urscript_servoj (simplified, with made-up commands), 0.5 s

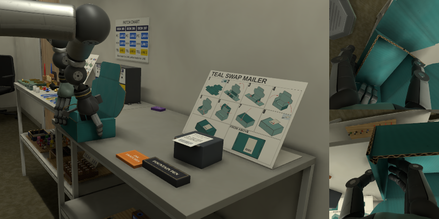R joints 90 25 -106 107 -72 -24 83, 538 -93 32, 33 -1 -94, 6 100 1, 18, tips 0 -18 143, 23 16 145, 0 18 145, -23 17 145. L joints 109 15 -123 107 -63 -1 24, 515 85 65, 19 8 -98, 89 41 20, 126, tips 0 77 145, 23 -74 147, 0 -74 147, -23 -76 146. Torso joints 750. Base. Camera 82 -1060 367, 61 76 -22, 78 -62 4
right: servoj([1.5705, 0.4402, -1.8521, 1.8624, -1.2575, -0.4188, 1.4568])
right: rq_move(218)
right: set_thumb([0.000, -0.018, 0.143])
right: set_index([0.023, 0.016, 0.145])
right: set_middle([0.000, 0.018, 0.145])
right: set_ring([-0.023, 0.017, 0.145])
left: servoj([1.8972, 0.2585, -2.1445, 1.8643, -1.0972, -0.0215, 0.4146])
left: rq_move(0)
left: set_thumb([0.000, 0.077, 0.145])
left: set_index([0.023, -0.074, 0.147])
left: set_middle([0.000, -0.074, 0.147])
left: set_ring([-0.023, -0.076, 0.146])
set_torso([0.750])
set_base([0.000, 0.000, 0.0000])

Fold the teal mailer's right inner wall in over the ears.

right: servoj([1.5474, 0.4929, -1.8258, 1.8260, -1.1964, -0.3362, 1.3457])
right: rq_move(255)
right: set_thumb([0.000, 0.002, 0.135])
right: set_index([0.023, 0.005, 0.142])
right: set_middle([0.000, 0.008, 0.143])
right: set_ring([-0.023, 0.008, 0.143])
left: servoj([1.8684, 0.2730, -2.1497, 1.8152, -1.0746, 0.0441, 0.3644])
left: rq_move(16)
left: set_thumb([0.000, 0.052, 0.152])
left: set_ring([-0.023, -0.070, 0.148])
set_torso([0.749])
set_base([0.000, 0.000, -0.0010])
